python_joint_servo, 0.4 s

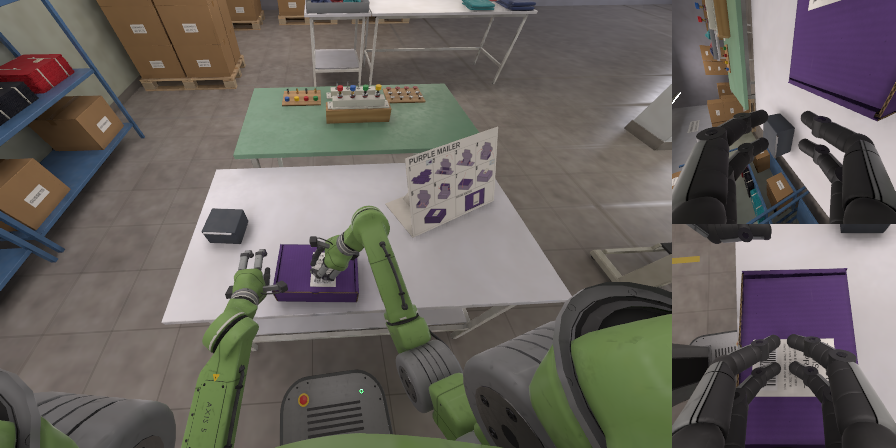R joints -12 -24 56 81 73 -125 73, 437 1 112, 7 50 -86, 99 -14 0, 6, tips 18 -11 146, 18 11 146, -18 13 148, -18 -12 147. L joints -11 -54 37 122 3 -55 29, 448 165 159, 85 -1 -52, -52 0 -85, 36, tips 18 26 147, 18 -26 147, -18 -26 147, -18 26 146. Torso joints 710. Base. Head -7 53. Camera 106 -9 769, 60 -7 -80, -12 -99 0
right.servo_j([-0.212, -0.422, 0.985, 1.419, 1.270, -2.188, 1.267])
right.gripper.move(0.006)
right.move_thumb(0.018, -0.011, 0.146)
right.move_index(0.018, 0.011, 0.146)
right.move_middle(-0.018, 0.013, 0.148)
right.move_ring(-0.018, -0.012, 0.147)
left.servo_j([-0.195, -0.939, 0.649, 2.125, 0.044, -0.968, 0.499])
left.gripper.move(0.036)
left.move_thumb(0.018, 0.026, 0.147)
left.move_index(0.018, -0.026, 0.147)
left.move_middle(-0.018, -0.026, 0.147)
left.move_ring(-0.018, 0.026, 0.146)
torso.move(0.710)
base.move(0.000, 0.000, 0.000)
head.move(-0.123, 0.926)

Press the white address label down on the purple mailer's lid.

right.servo_j([-0.237, -0.521, 1.035, 1.495, 1.281, -2.209, 1.313])
right.gripper.move(0.007)
right.move_index(0.018, 0.011, 0.147)
right.move_middle(-0.018, 0.011, 0.146)
right.move_ring(-0.018, -0.012, 0.146)
left.servo_j([-0.195, -0.939, 0.648, 2.124, 0.044, -0.967, 0.499])
left.move_thumb(0.018, 0.025, 0.147)
left.move_ring(-0.018, 0.026, 0.147)
